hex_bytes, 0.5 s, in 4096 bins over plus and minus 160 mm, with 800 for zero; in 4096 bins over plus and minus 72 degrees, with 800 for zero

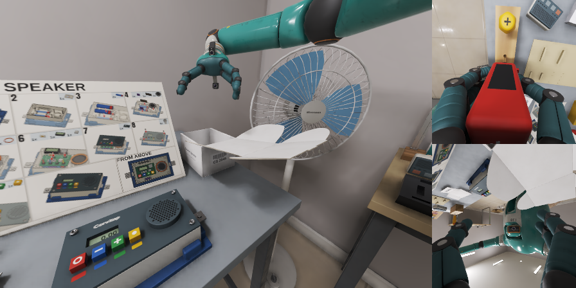R -17 8 358, -8 57 -82, 100 1 -10, 111, tips 0 -65 146, 12 64 147, -12 64 147. L -558 28 -179, 3 100 -1, -56 2 83, 35, tips 0 25 144, 12 -27 146, -12 -27 147. Base. Head -46 22. Camera 254, 0 37 93, 100 0 0

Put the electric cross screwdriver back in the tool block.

8008008008008008001D880080080080080080080080080080B80D99E800800800D67800800800800800800800800800800800800800800
